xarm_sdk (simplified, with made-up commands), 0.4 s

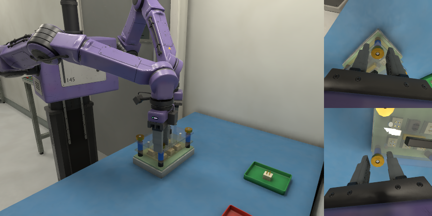R 593 32 110, 0 0 -100, -44 90 0, 39. L 478 172 111, 0 -1 -100, 71 70 0, 39. Base. Camera 1048 -372 457, -70 62 -35, 66 75 1
right.set_servo_cartesian([593.0, 31.9, 110.2, -180.0, 0.1, -153.7])
right.set_gripper_position(353)
left.set_servo_cartesian([477.9, 171.9, 110.8, -179.9, 0.3, 134.8])
left.set_gripper_position(353)
base.move(0.0, 0.0, 0.0)

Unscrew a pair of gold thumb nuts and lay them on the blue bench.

right.set_servo_cartesian([592.8, 30.8, 110.8, -180.0, 0.1, -214.6])
left.set_servo_cartesian([477.6, 171.2, 110.9, -179.8, 0.3, 74.5])
base.move(-0.1, 0.0, 0.0)
